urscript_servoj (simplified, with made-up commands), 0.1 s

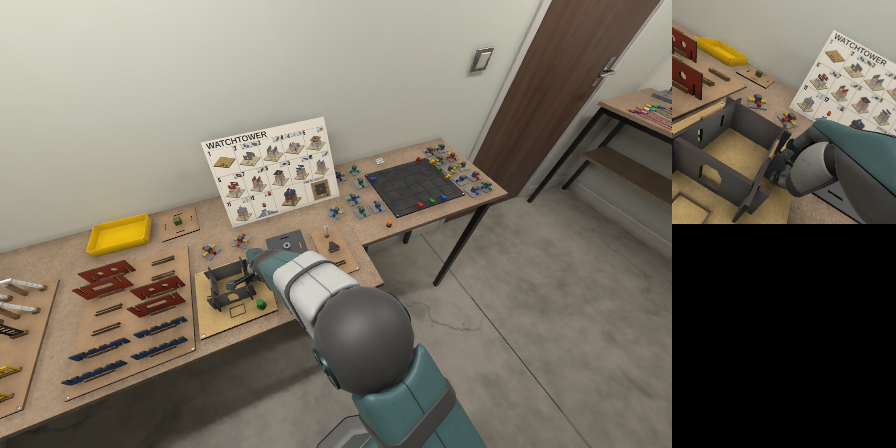R joints -90 50 86 5 23, 29 686 34, -23 8 -97, 30 95 1, 0, tips 16 40 124, 24 53 125, 7 53 125. Torso joints 643. Base. Head 52 50. Camera -13 234 732, 39 51 -77, 79 -61 0
servoj([-1.5764, 0.8645, 1.5048, 0.0803, 0.3977])
rq_move(255)
set_thumb([0.016, 0.040, 0.124])
set_index([0.024, 0.053, 0.125])
set_middle([0.007, 0.053, 0.125])
set_torso([0.643])
set_base([0.000, 0.000, 0.0000])
set_head([0.9138, 0.8740])

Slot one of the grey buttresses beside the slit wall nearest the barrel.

servoj([-1.5773, 0.8633, 1.5201, 0.0420, 0.4002])
set_thumb([0.018, 0.061, 0.115])
set_index([0.021, 0.040, 0.120])
set_middle([0.006, 0.043, 0.120])
set_base([0.000, 0.000, -0.0001])
set_head([0.9118, 0.8738])
